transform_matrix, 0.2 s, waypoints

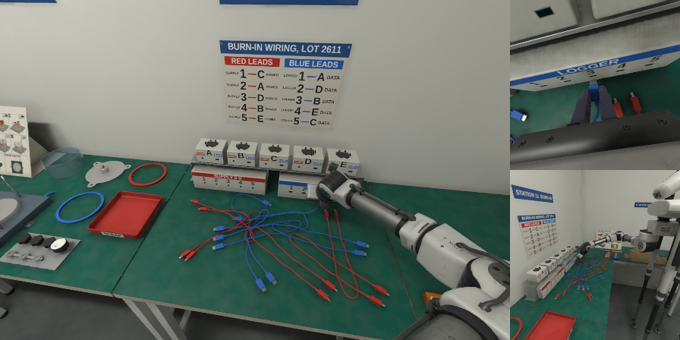R 867 -147 53, 57 1 -82, 0 -100 -1, 16. Base. Head 7 39. Camera 255 11 657, 77 10 -63, 13 -99 0
matrix: 0.819 0.001 0.574 0.867 -0.004 -1.000 0.007 -0.147 0.574 -0.008 -0.819 0.053; gripper: 0.016
base: 0.000 0.000 0.000
head: 0.126 0.675

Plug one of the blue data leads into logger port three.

matrix: 0.819 0.001 0.573 0.866 -0.004 -1.000 0.007 -0.147 0.573 -0.008 -0.819 0.048; gripper: 0.000
